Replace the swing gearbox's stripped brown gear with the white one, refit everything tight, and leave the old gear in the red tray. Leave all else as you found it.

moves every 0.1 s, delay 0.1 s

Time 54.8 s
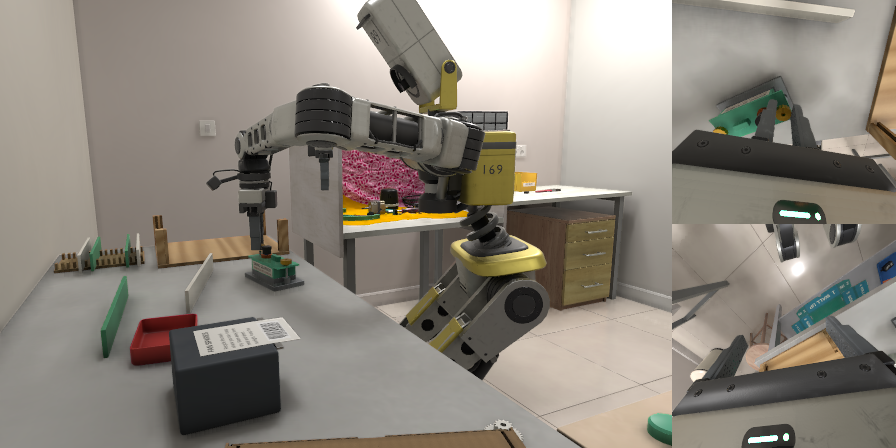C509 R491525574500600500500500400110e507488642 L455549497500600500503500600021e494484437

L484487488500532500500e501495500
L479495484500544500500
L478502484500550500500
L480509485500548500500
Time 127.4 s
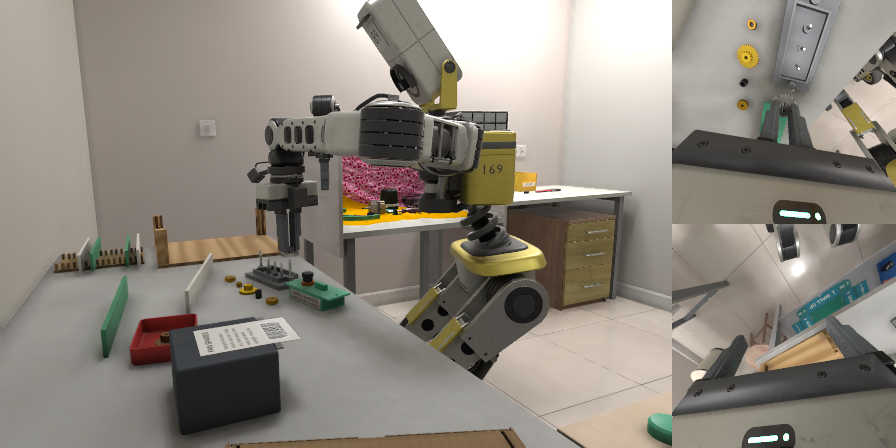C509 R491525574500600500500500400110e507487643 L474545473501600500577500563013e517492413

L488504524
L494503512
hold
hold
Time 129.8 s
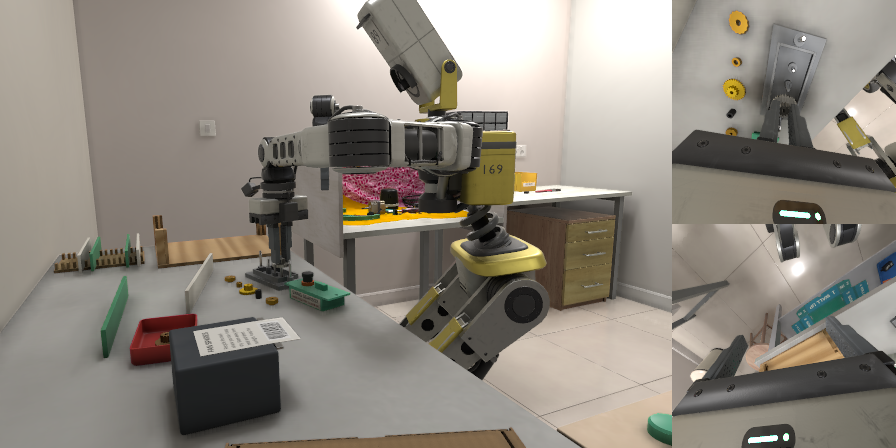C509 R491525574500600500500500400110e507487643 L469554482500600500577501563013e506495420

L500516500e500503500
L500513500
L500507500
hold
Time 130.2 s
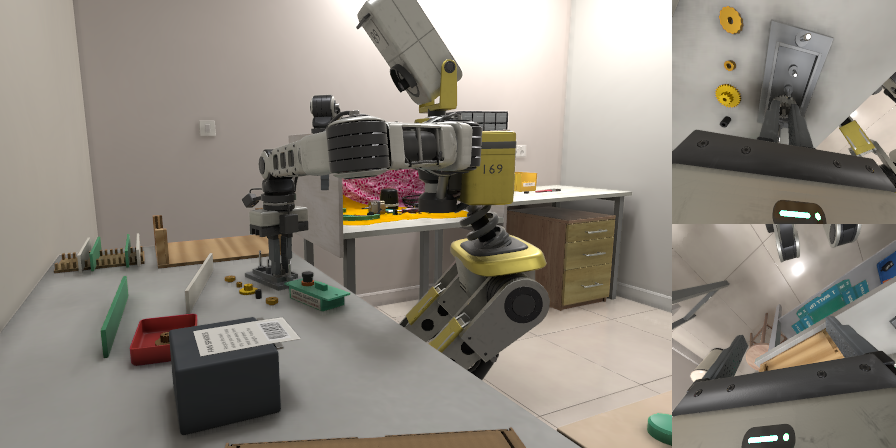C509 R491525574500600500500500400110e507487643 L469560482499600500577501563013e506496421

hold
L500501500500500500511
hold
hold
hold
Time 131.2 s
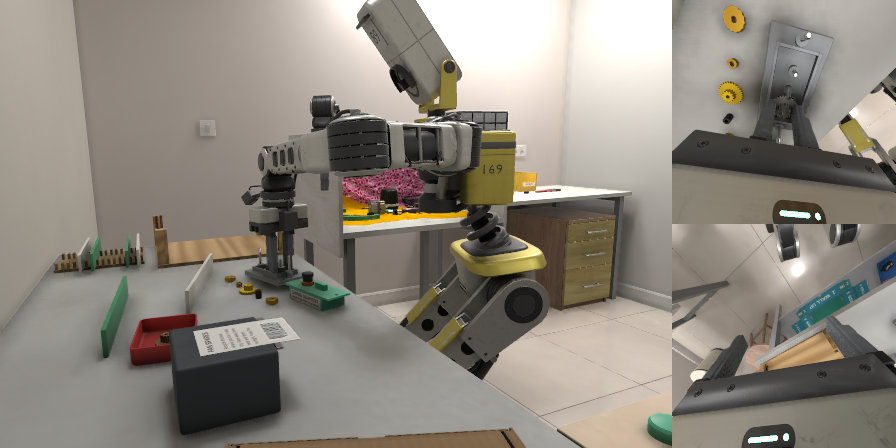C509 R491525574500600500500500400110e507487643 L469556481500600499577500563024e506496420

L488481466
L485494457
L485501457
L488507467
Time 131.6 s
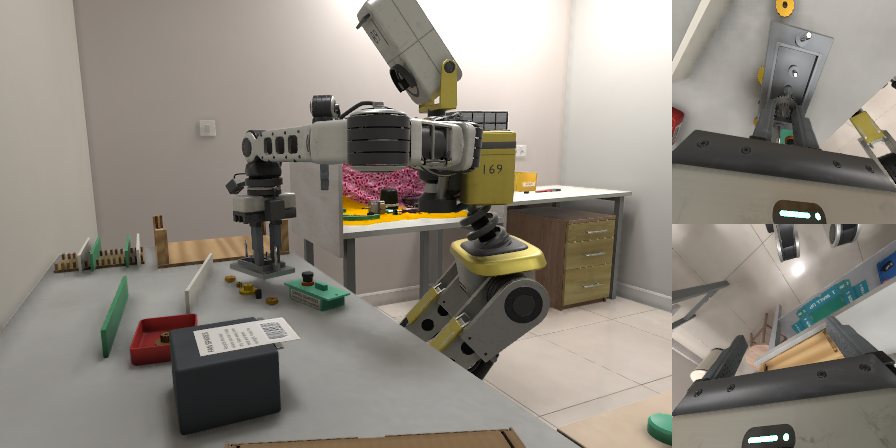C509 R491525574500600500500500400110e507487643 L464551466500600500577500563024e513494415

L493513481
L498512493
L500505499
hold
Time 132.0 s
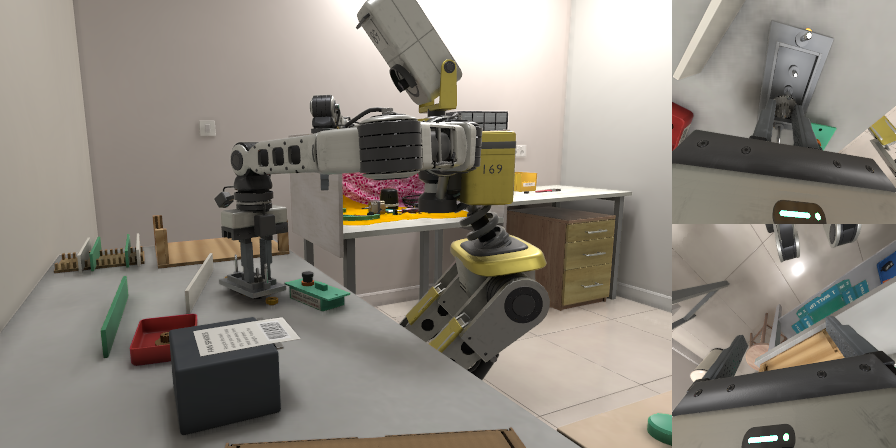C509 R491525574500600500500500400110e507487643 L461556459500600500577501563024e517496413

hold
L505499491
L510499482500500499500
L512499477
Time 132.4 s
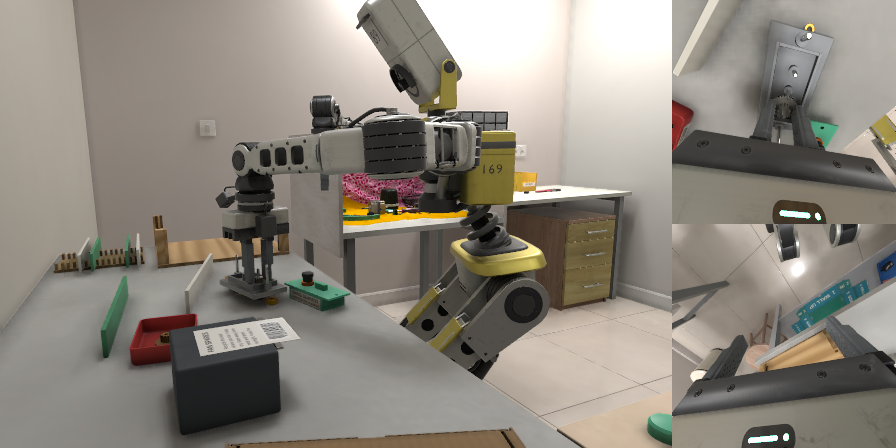C509 R491525574500600500500500400110e507487643 L462556456499600500577500563024e518496412

L511499479
L507499487
hold
hold
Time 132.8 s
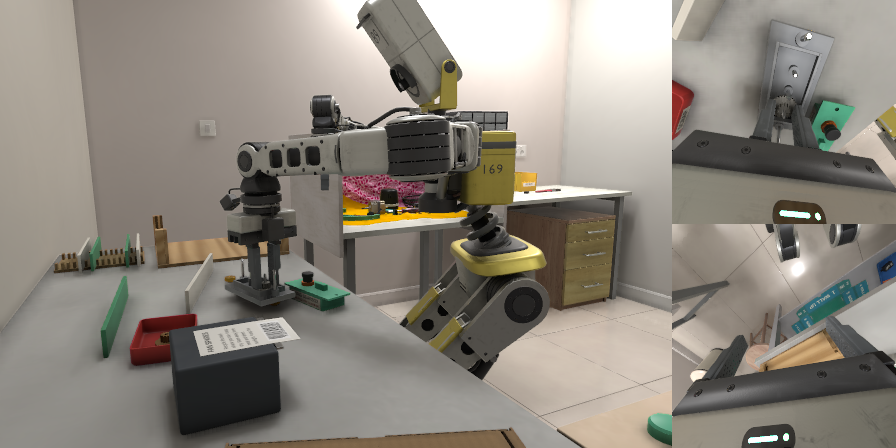C509 R491525574500600500500500400110e507487643 L466556449500600500577500563024e525497408

hold
L500500494
L499502489
L499510489
L500518493
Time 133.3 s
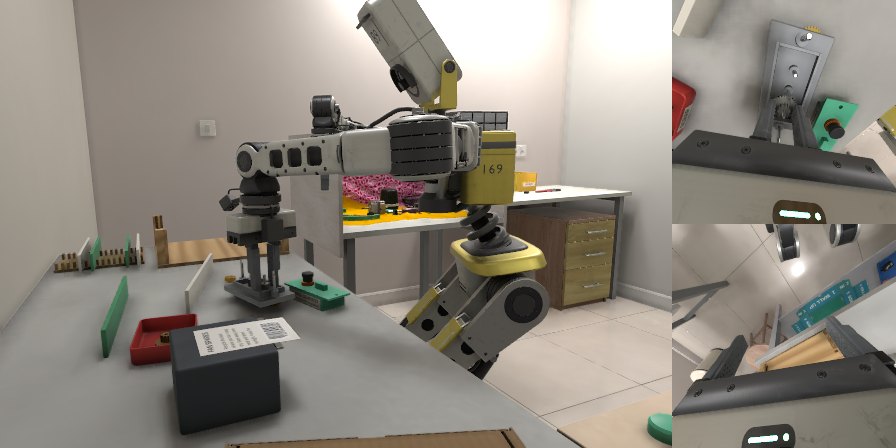C509 R491525574500600500500500400110e507487643 L466556447500600500578500563024e526497408

L501524495e500502499
L502527496
L503528498
L503528497499500498482
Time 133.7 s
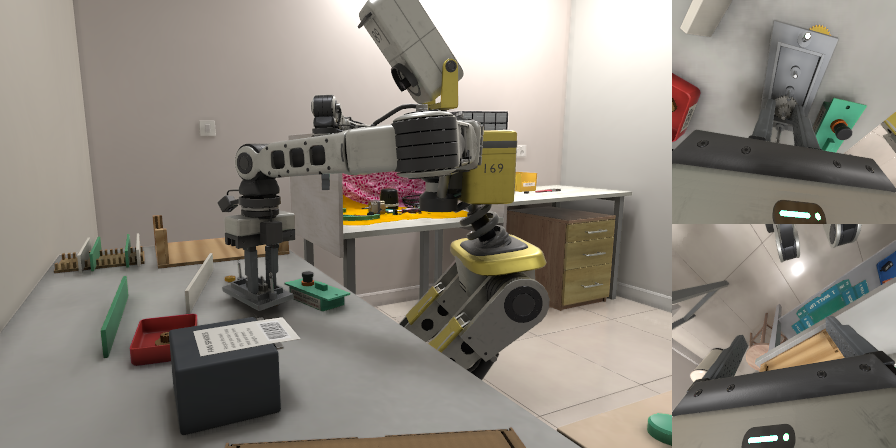C509 R492525575500600500500500400110e507487643 L465557446498600501577501563025e527496407

hold
hold
L504527498500500497500
hold
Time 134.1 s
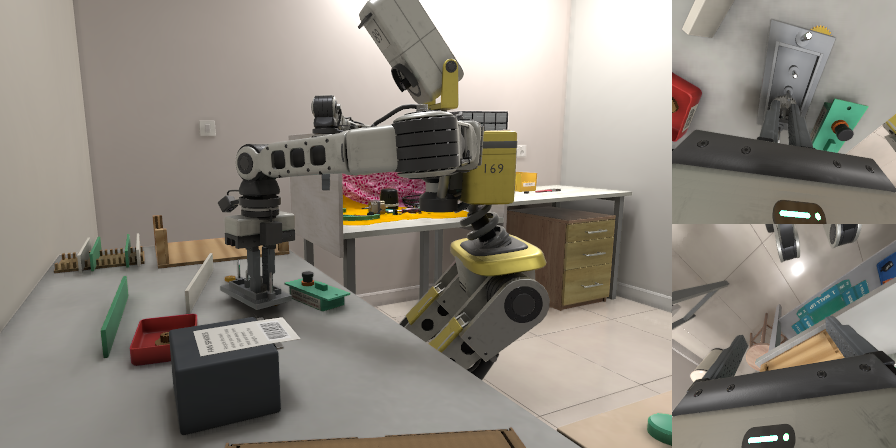C509 R492525575500600500500500400110e507487643 L465557446497600500578502563013e527496407

hold
L504524498
L504518498
L504504498
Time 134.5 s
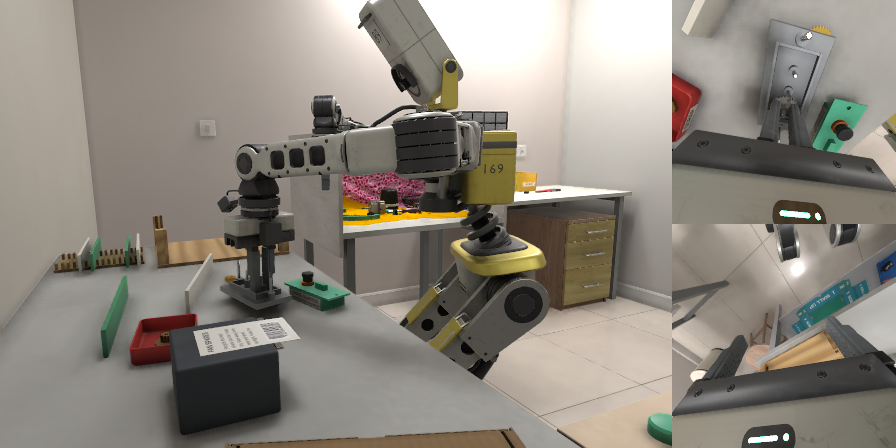C509 R491525575500600500500500400110e507487643 L465557446498600501578501563013e527496407

L504487498
L503469500
L501459506
L502468520
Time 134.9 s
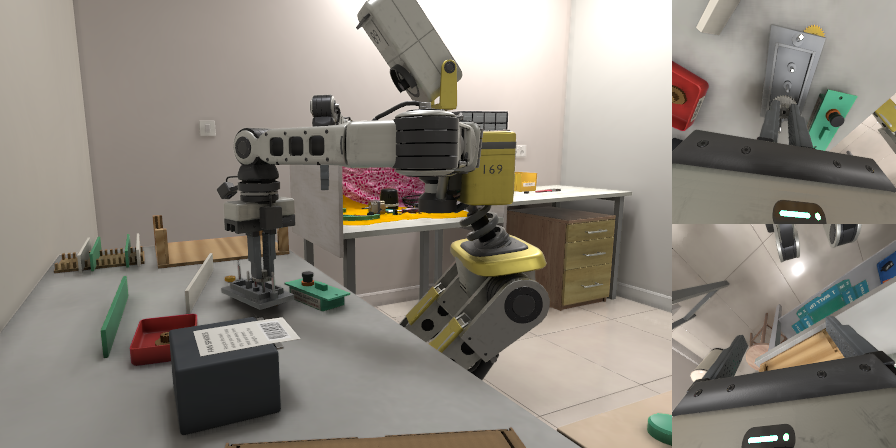C509 R491525574500600500500500400110e507487643 L466548446499600500578500563013e528495407

L503480536
L503491546e476490513
L503497550
L504500551
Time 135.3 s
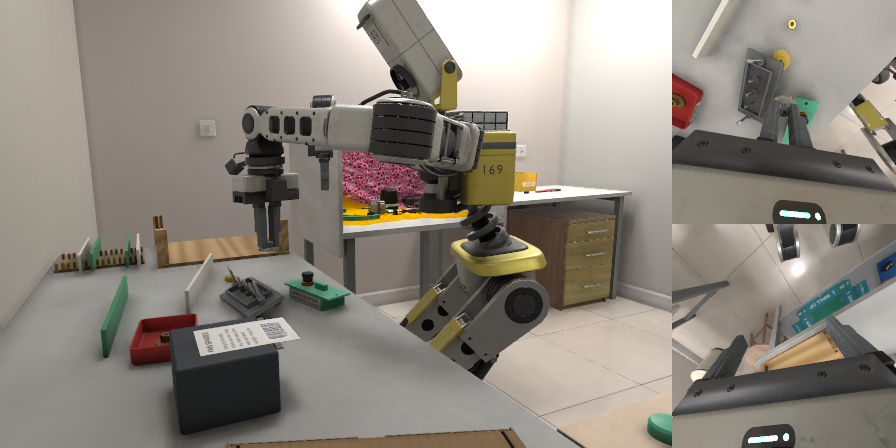C509 R491525574500600500500500400110e507487643 L467540462500600500578500563013e521491411

L504501550
L503501540
L502500529
L501500515
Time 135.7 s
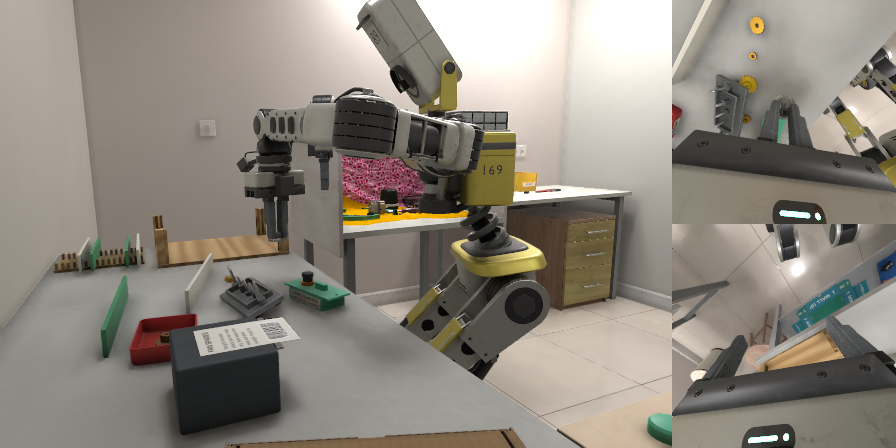C509 R491525574500600500500500400110e507487643 L468540481500600500578500563013e508489419

L501501505
hold
hold
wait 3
L499501499
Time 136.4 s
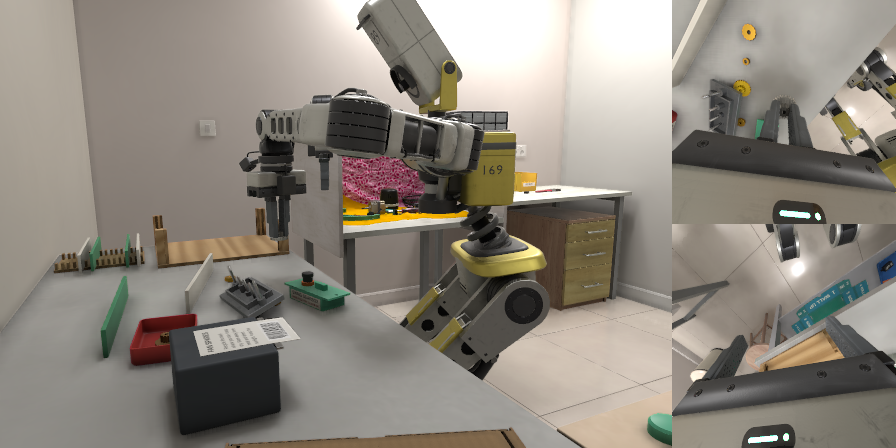C509 R491525574500600500500500400110e507487643 L469541483500600500578500563013e506489421

hold
hold
hold
L504505506
L508511513
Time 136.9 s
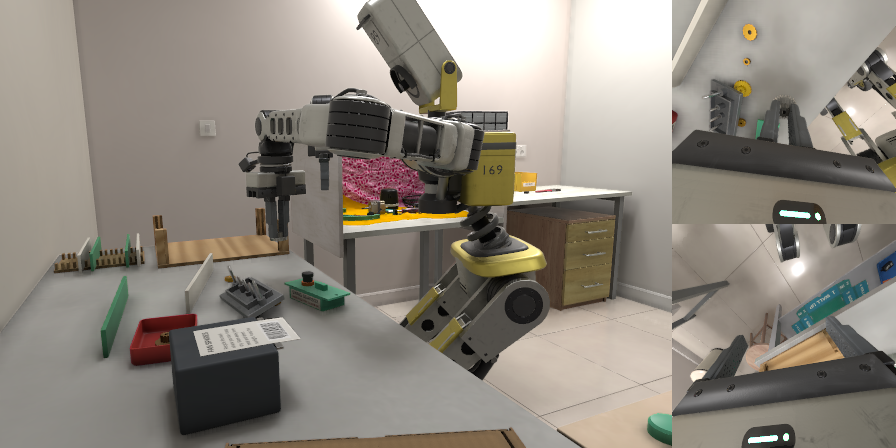C509 R491525574500600500500500400110e507487643 L469541483500600500578500563013e506489421

L513518521
L515523526
L517528528
L516530526
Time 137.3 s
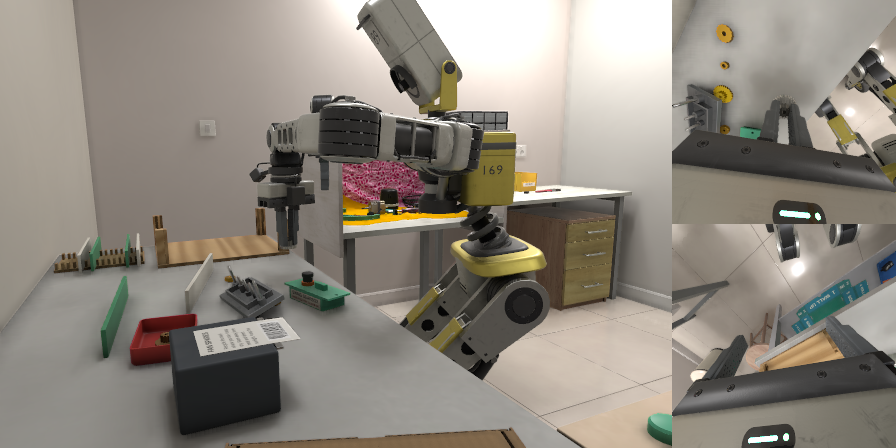C509 R491525574500600500500500400110e507487643 L474548491500600500578500563013e502492425

L511530518
L505528509e494510506
L502520503
L500511500
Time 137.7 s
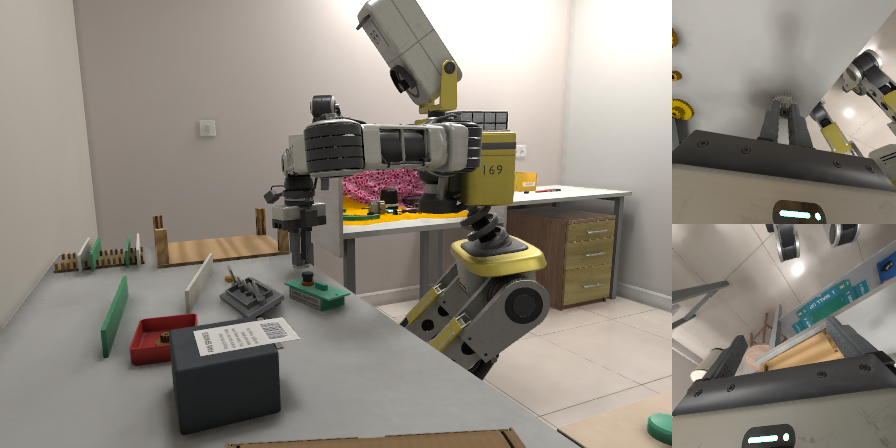C509 R491525574500600500500500400110e507487643 L478561499500600500578500563013e497497430

L500505500
hold
hold
L500502500500500500512
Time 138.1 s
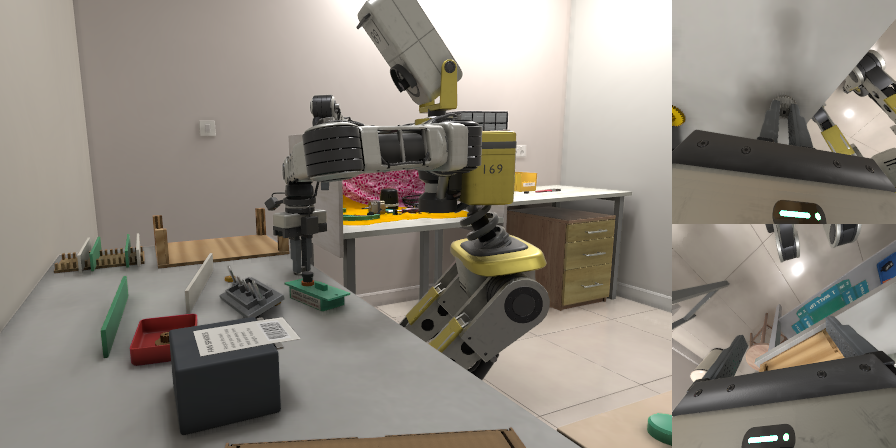C509 R491525574500600500500500400110e507487643 L479563499500600500578500563013e497498430

hold
L500502500
hold
L500498500
L500492500
L500478500
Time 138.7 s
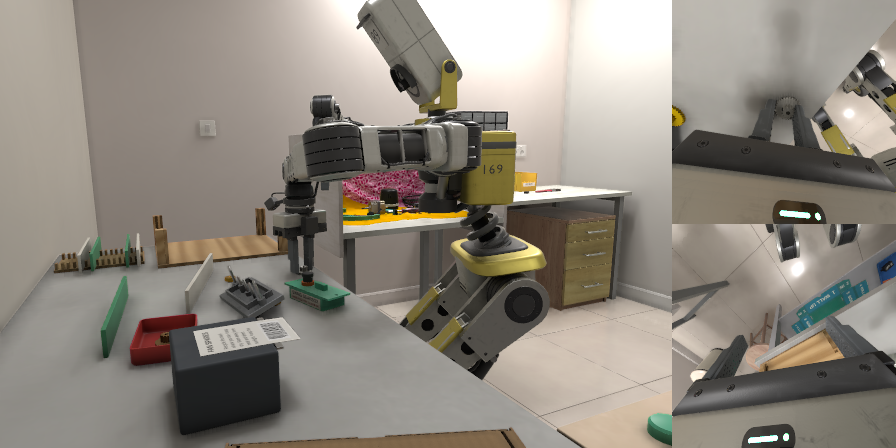C509 R491525574500600500500500400110e507487643 L479563499500600500578500563025e497498430

L499463499
L496458492501500499540
L491462480502501497540
L486473467504502494524
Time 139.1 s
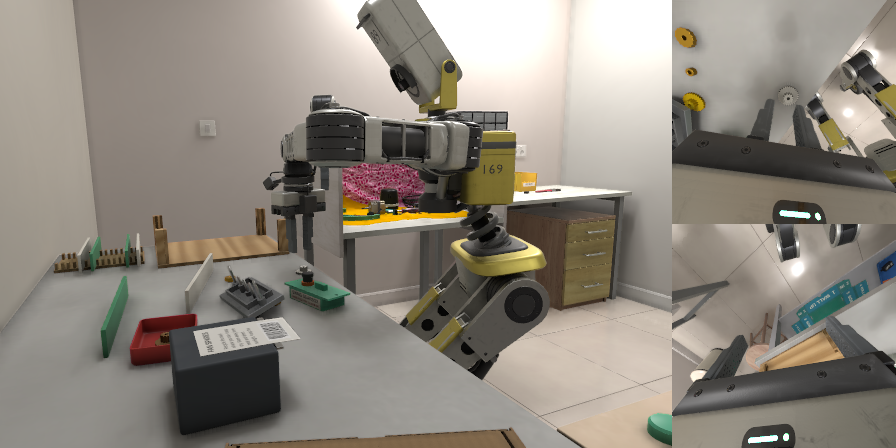C509 R491525575500600500500500400110e507487643 L478550498500600501578499563043e499492429

L482488458505502493500
L479499453506502492500
L479502452506502492500
L479502452505502493500e515502488
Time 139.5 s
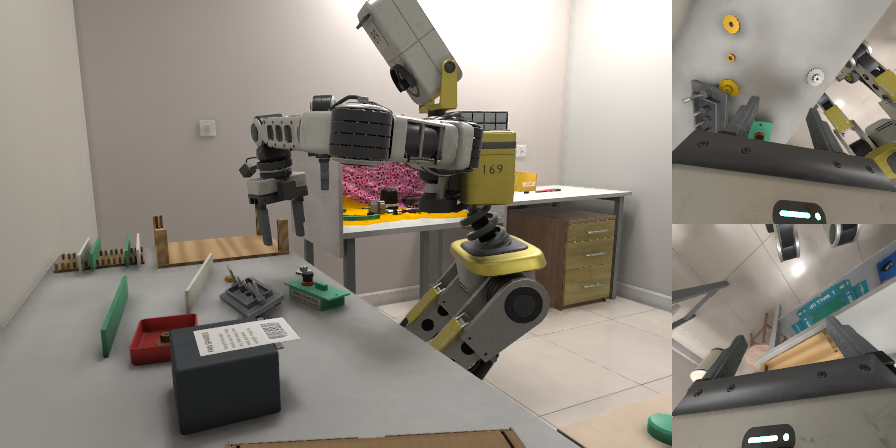C509 R491525574500600500500500400110e507487643 L470543481510599508579487560067e508492419

L479502452505502493500
L479501452505502492500
L479502452505502492500
L481501457504502494500
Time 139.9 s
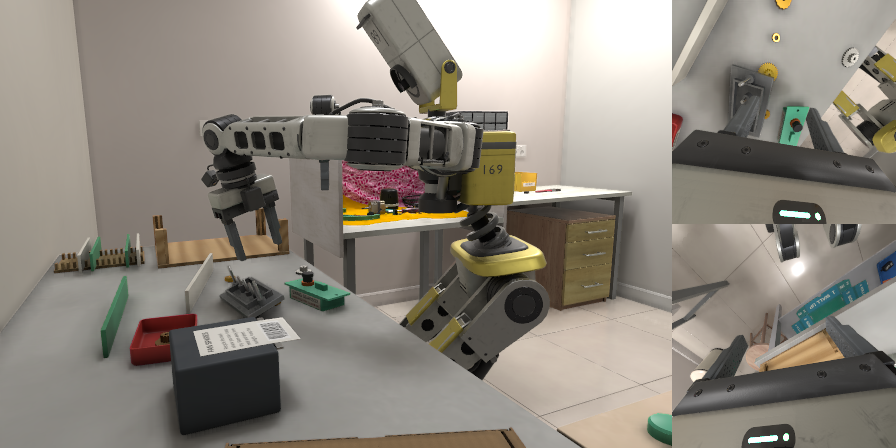C509 R491525574500600500500500400110e507487643 L461543460522596516578472557067e512494416

L485501466503502495500
L490501479502502497500
L495501491
L499500498
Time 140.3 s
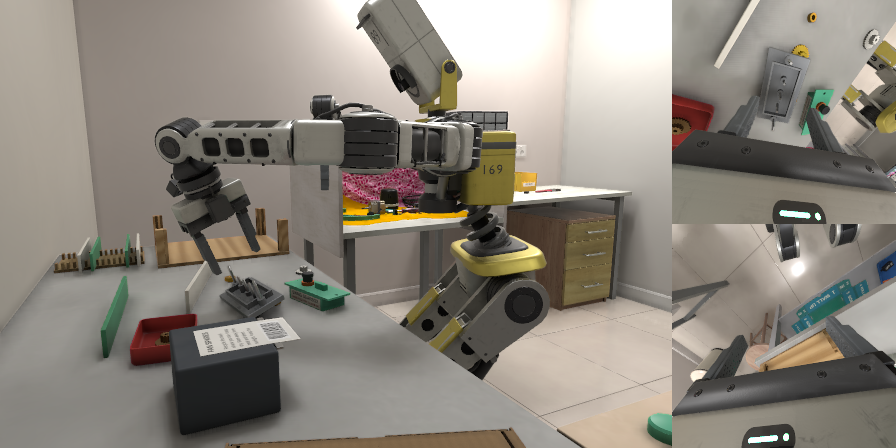C509 R491525574500600500500500400110e507487643 L455544445530593521577463553067e509495418

L500500501499500500500
hold
L501504501
L503510502499501502500
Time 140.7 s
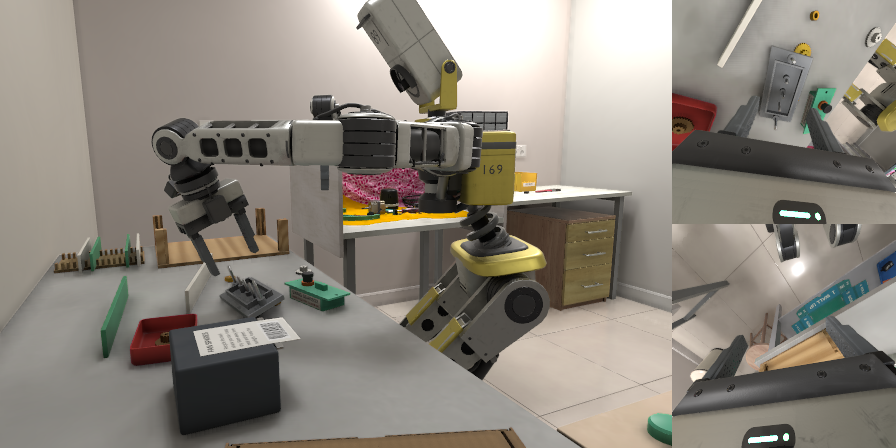C509 R491525574500600500500500400110e507487643 L455544445531593521577463553067e509495419

L505517504498501503500
L507522505499501502500
L508524505499501501500
L507524504
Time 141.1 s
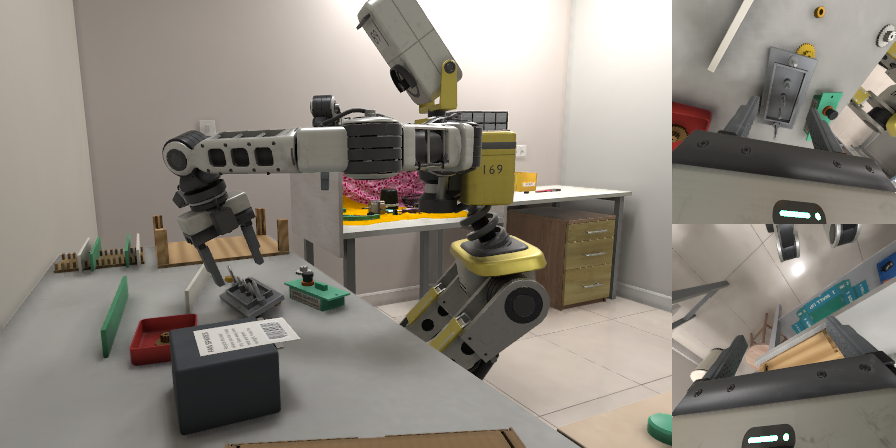C509 R491525574500600500500500400110e507487643 L457550446528594519578466552067e511497417

L505519503
L504513502
L502507502
hold
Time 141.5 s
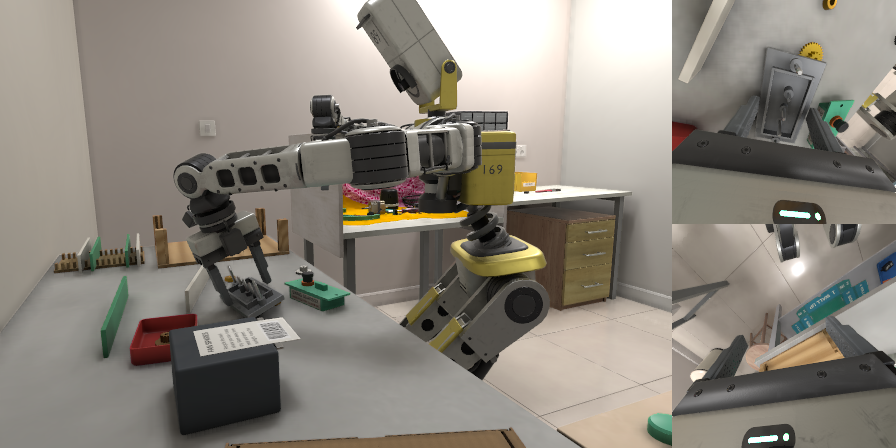C509 R491525574500600500500500400110e507487643 L459559448528594518579467552067e512500416

hold
L500500500500500500460
L500500500500500500460
L500500500500500500460
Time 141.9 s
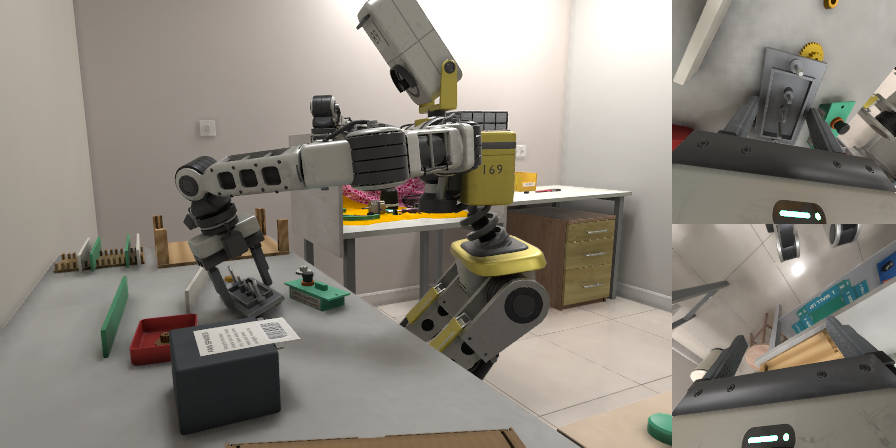C509 R491525574500600500500500400110e507487643 L459559448528594518579467552053e512500416

L500500500501500500490
L500500500500500500490
L500500500500500501490
hold
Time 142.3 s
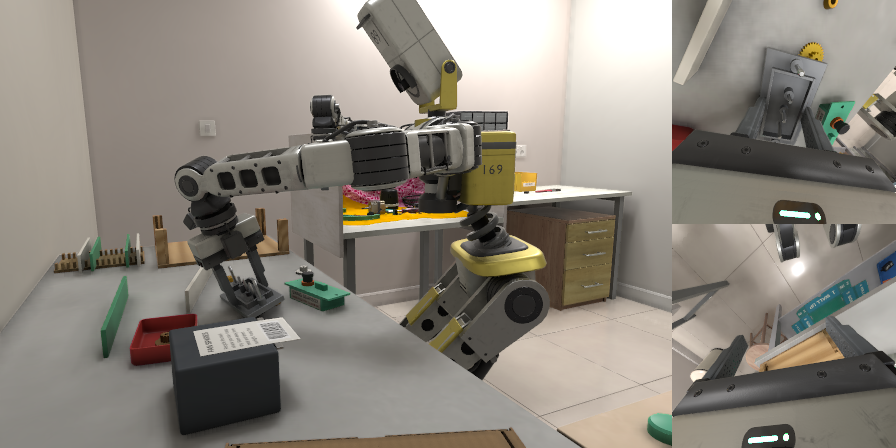C509 R491525574500600500500500400110e507487643 L459559448528594518579467552050e512500416

L500500500500500500500
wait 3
L500494500
L500488501
L501481503497499505500
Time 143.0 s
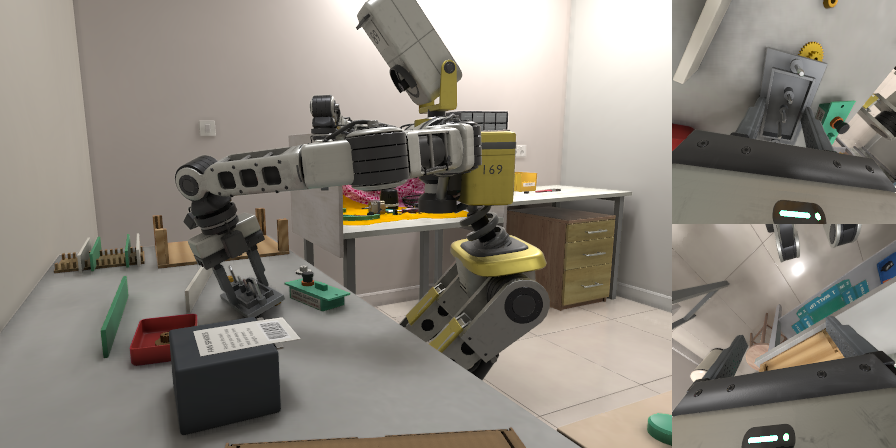C509 R491525574500600500500500400110e507487643 L459559448528594518579467552050e512500416

L501479505494499509500e510488492
L502477506492499511500e511487493
L502479506491499512500e510488494
L502482506491499512500
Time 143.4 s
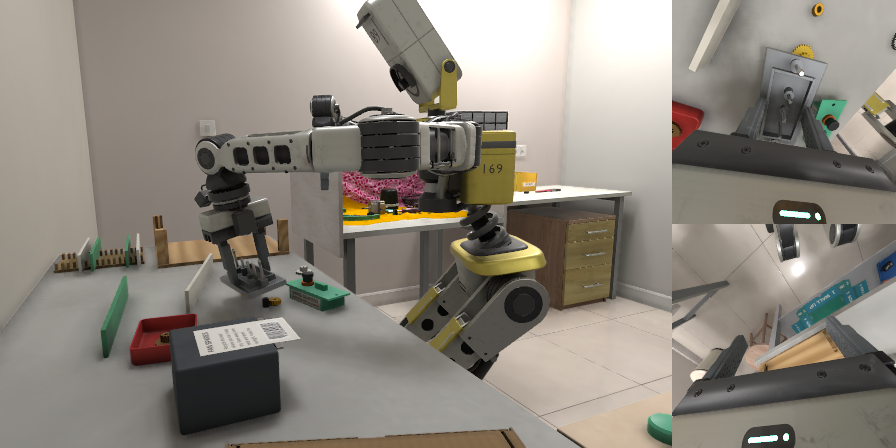C509 R491525574500600500500500400110e507487643 L460551450514599508581483556050e516496413

L503484506492499510500
L502489504495499506500
hold
hold
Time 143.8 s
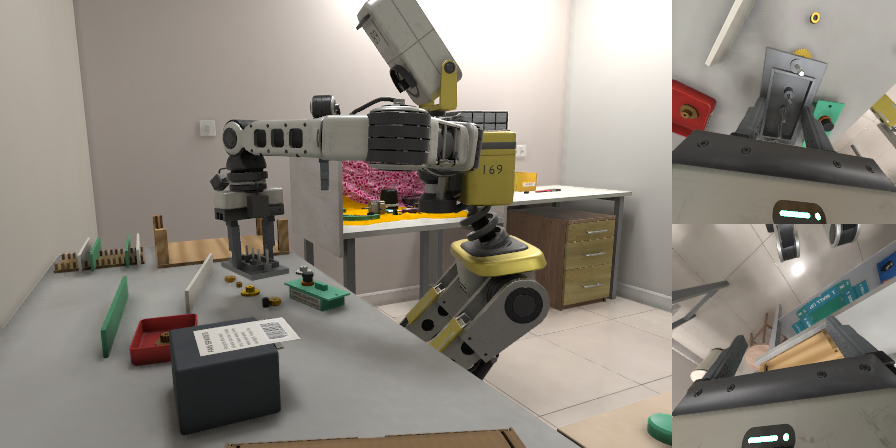C509 R491525574500600500500500400110e507487643 L461547452502600499582499558050e519494411

L501497511
L503497524
L504497537
L505497544
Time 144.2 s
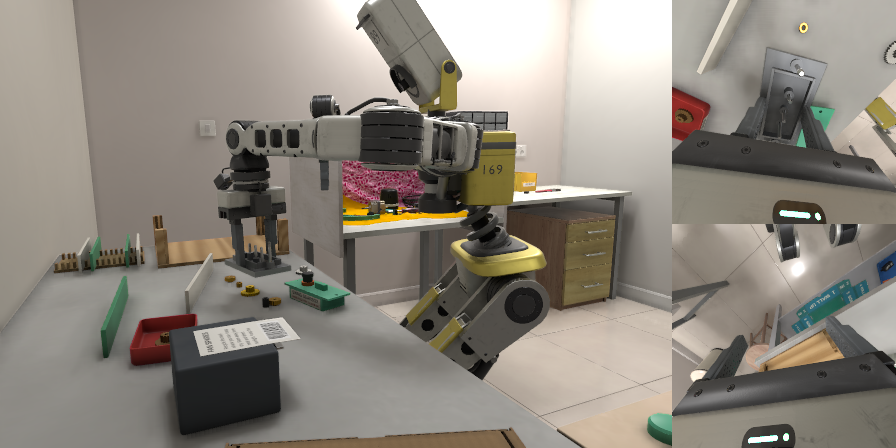C509 R491525574500600500500500400110e507487643 L462547458502600499582499558050e517493412

L505497548
L505498547
L505502544
L505508538
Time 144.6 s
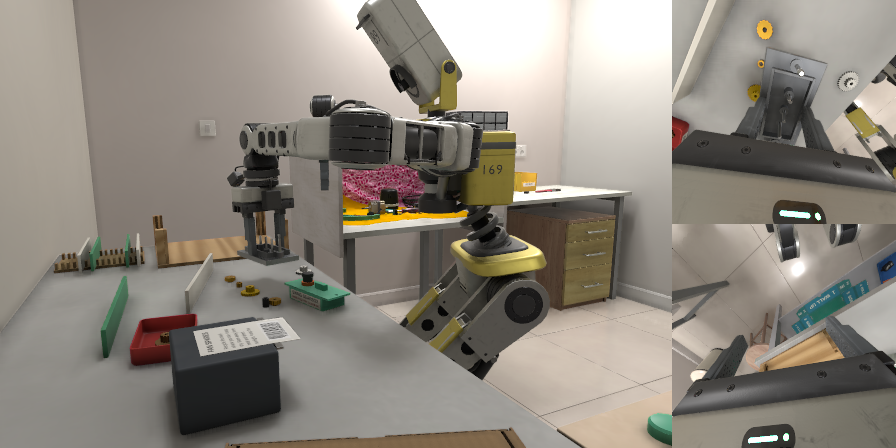C509 R491525574500600500500500400110e507487643 L464547478502600499582499558050e507493420

L503517523
L501524509e494508506
L500523501e498507502
L500517500e499505501
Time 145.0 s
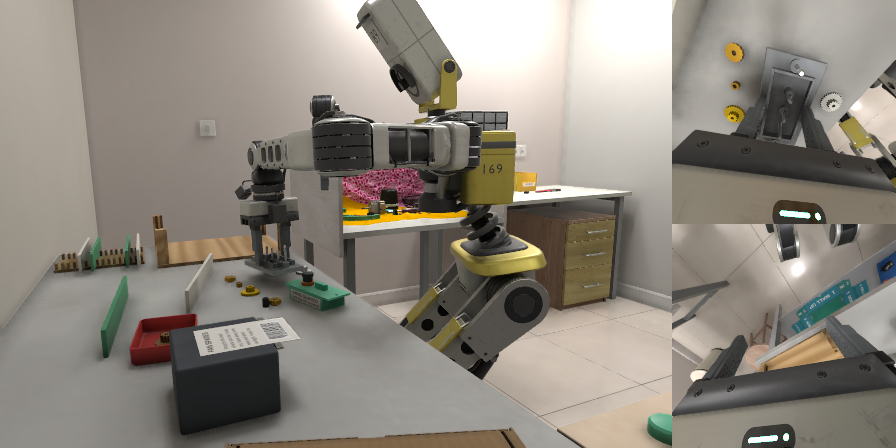C509 R491525574500600500500500400110e507487643 L465556487502600499582499558050e501496426

L500512500
L500508499
hold
L501500499499500500500
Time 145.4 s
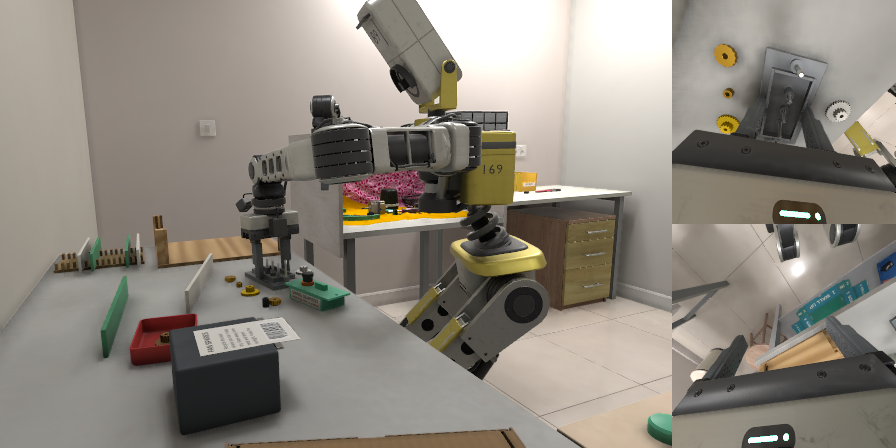C509 R491525574500600500500500400110e507487643 L464562487501600499582499558050e501499426

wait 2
L501502500499500500510
hold
L500502499
L500502499
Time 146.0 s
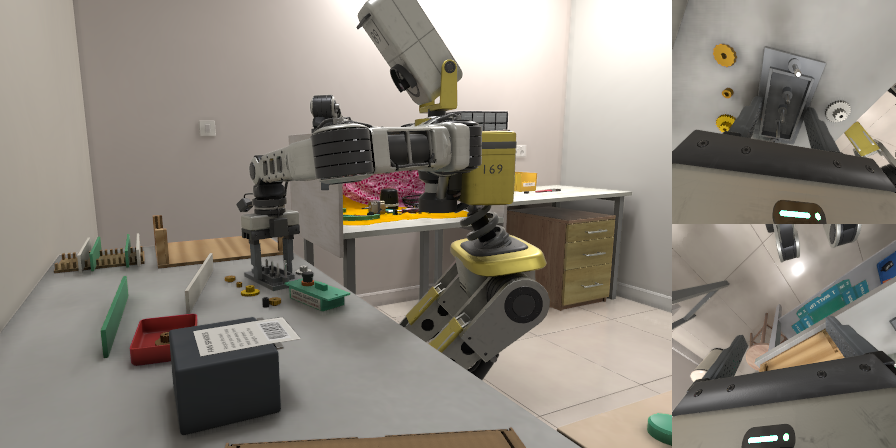C509 R491525574500600500500500400110e507487643 L465562487501600499582500557059e501499426

L500501499
L500494499
L500484499
L500473501
L503469503500500500471
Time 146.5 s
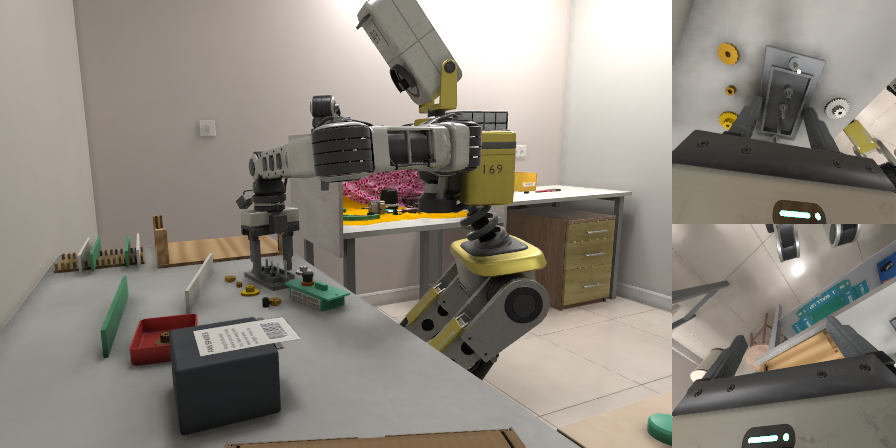C509 R491525574500600500500500400110e507487643 L464559487501600498582500558060e501497426

L514477512
L525489522
L530499527501500500500
L528506525501500501500
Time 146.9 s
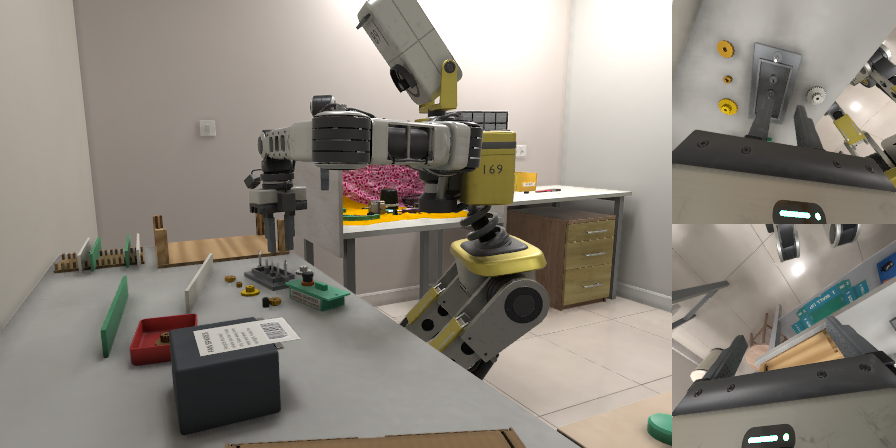C509 R491525574500600500500500400110e507487643 L470549492501600498582500558031e500493427

L518512516
L508515507
L502511502
hold
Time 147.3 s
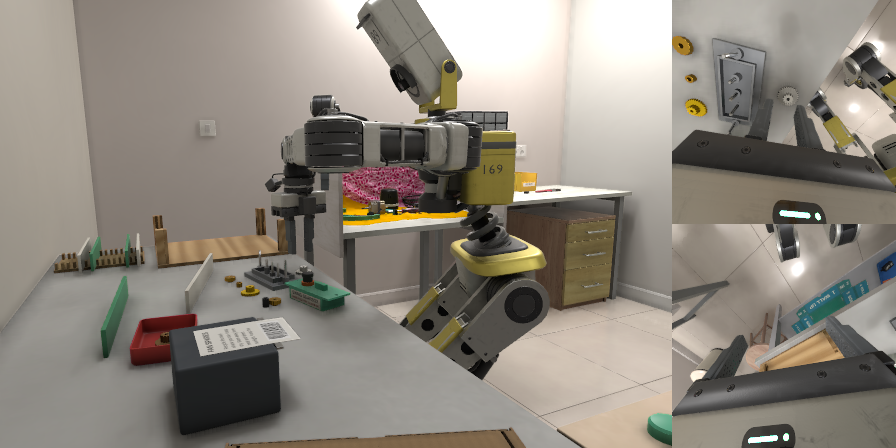C509 R491525574500600500500500400110e507487643 L478554499500600499582501558031e497496430

hold
hold
L500489500e501492498
L500482500501501500500e502488498
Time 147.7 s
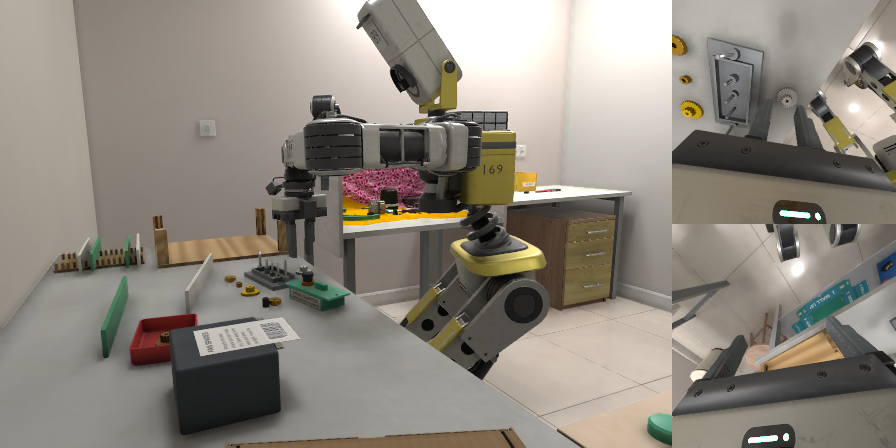C509 R491525574500600500500500400110e507487643 L479554499500600499582500558031e497496430

L500496500
L500513499
L500513499
L500505500
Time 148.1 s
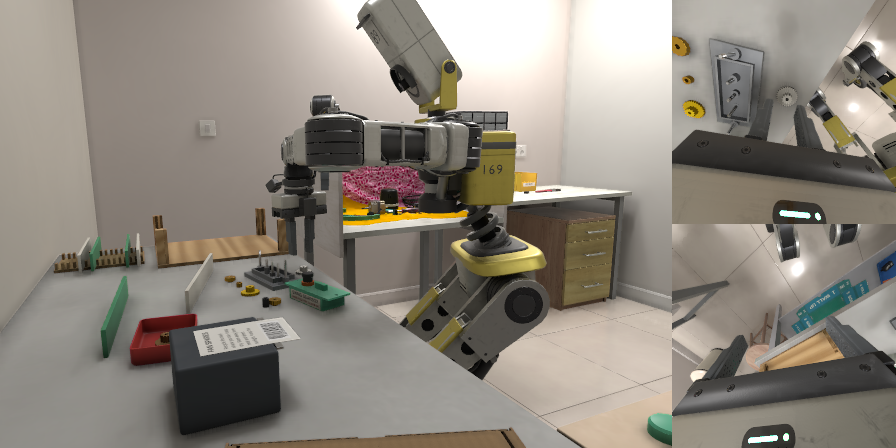C509 R491525574500600500500500400110e507487643 L479554499500600500582500557031e498495430

hold
hold
L502508502
L504516503
L503519502
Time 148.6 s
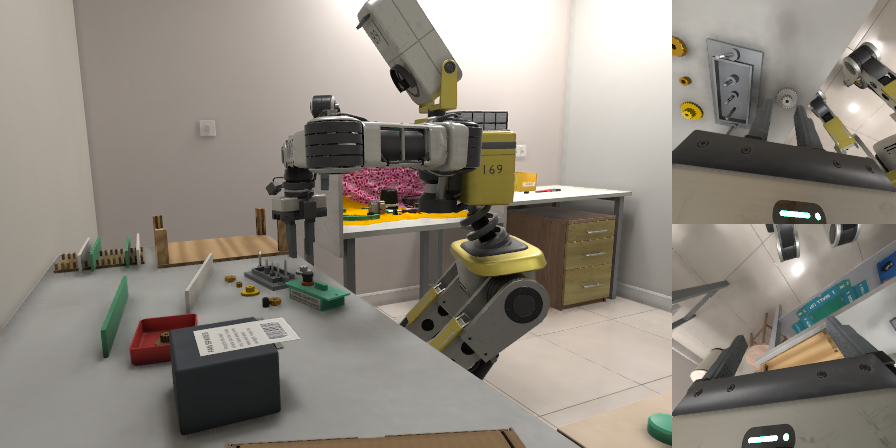C509 R491525574500600500500500400110e507487643 L479556500500600500582500557031e497496430

L501517501
L500510500
L500503500
hold
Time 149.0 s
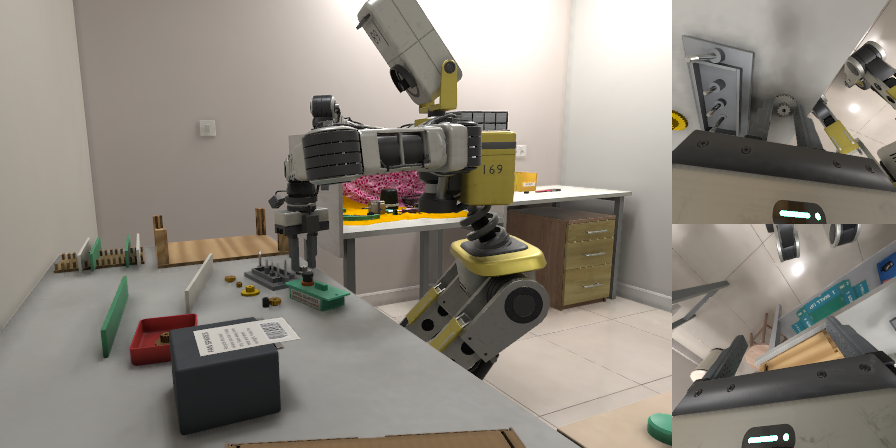C509 R491525574500600500500500400110e507487643 L480563500500600500582500557031e497499431

L500500500500500500478
hold
L500500500
hold
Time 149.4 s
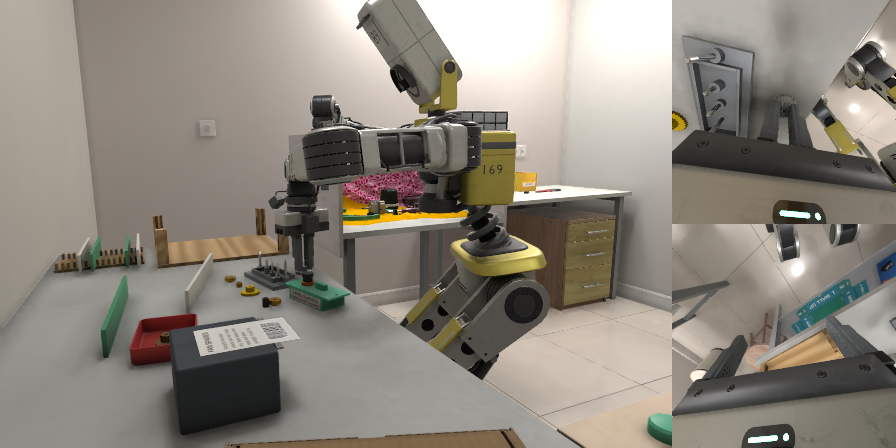C509 R491525574500600500500500400110e507487643 L480563500500600500582500557014e497499431

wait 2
L500497500
L500491500
L500479500
L499469498
L493467489
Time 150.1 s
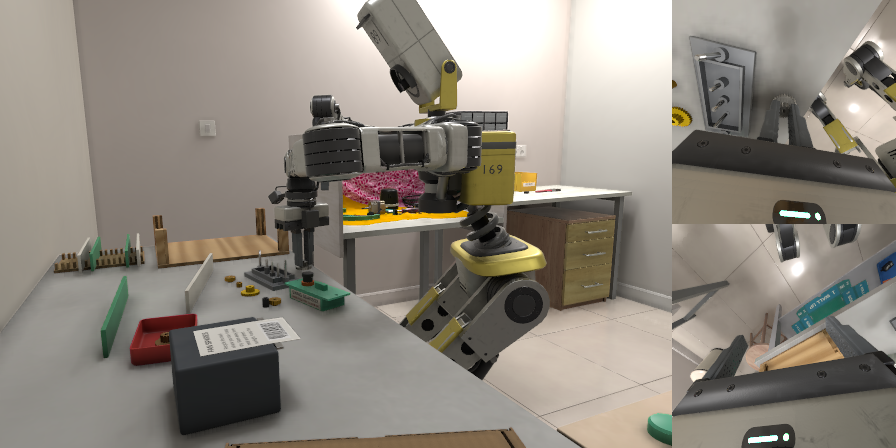C509 R491525574500600500500500400110e507487643 L480558500500600500582500557014e497497430

L486472479
L479484469
L476495464
L480499469
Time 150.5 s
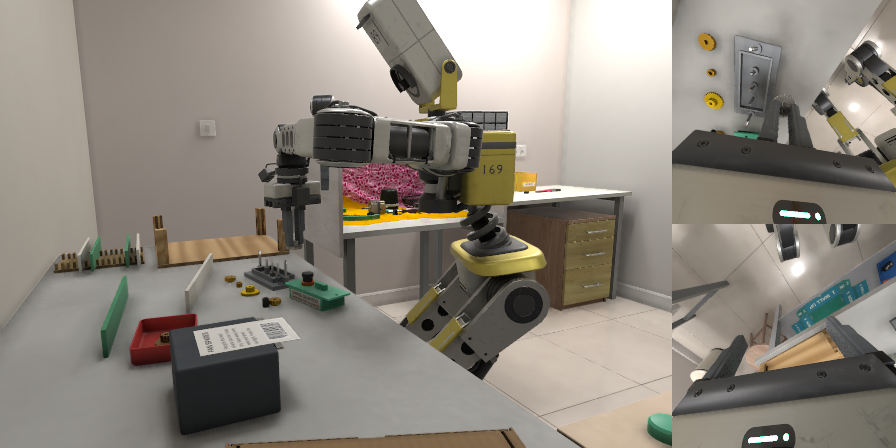C509 R491525574500600500500500400110e507487643 L474547492500600500582500557014e502493425

L485500478
L492500489e505498495
Le502496498
L500500500
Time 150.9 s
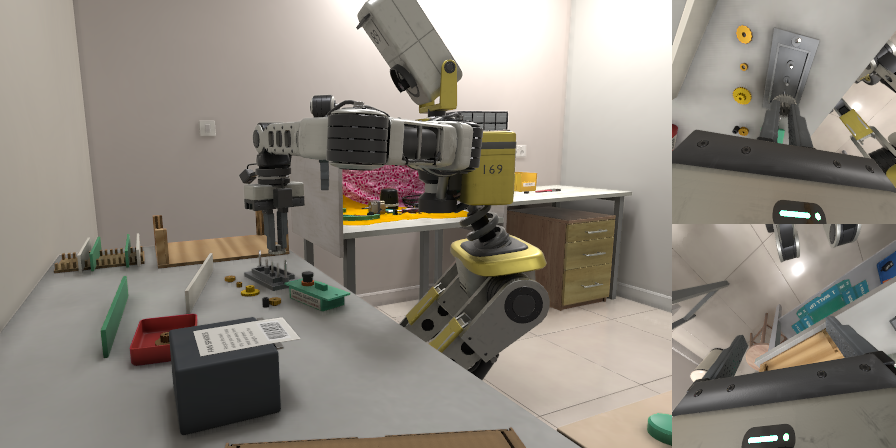C509 R491525574500600500500500400110e507487643 L468547482500600500582500557014e506493421

hold
hold
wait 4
L500510501500499500500
L500518501
